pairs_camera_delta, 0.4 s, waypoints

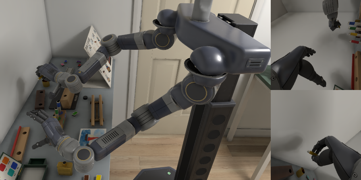R -476 -71 1182, -57 14 81, -62 -72 -31, 7, tips 15 37 124, 23 59 125, 6 59 125, -10 42 56, -22 42 51. L -368 148 847, -94 14 30, 10 98 -17, 96, tips 15 12 123, 21 -106 124, 4 -106 125, -13 -107 122, -28 -104 102. Base. Camera 788, 7 -84 -54

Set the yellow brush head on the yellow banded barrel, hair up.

R: position x=+15 y=+14 z=-58 rotation rx=+19.1 ry=-12.6 rz=-11.3 grip=-7 thumb thumb_x=+1 thumb_y=+9 thumb_z=-3 index index_x=-1 index_y=-4 index_z=-1 middle middle_x=+1 middle_y=-4 middle_z=-2 ring ring_x=+0 ring_y=+0 ring_z=+0 little little_x=+1 little_y=-1 little_z=+1 | L: position x=+0 y=+0 z=+0 index index_x=+0 index_y=+0 index_z=+0 middle middle_x=+0 middle_y=+0 middle_z=+0 | base forward=+0 left=+0 turn_left=+0.0
